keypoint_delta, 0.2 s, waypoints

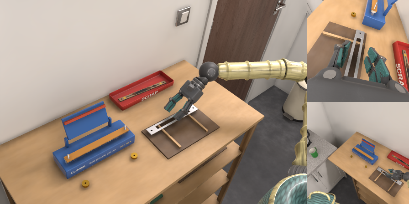R 181 983 1003, -60 65 -47, -62 -1 78, 52. Base. Camera 1054, 6 68 73, 100 -9 0

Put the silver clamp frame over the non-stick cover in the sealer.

R500504501502501500502501500 B500500500
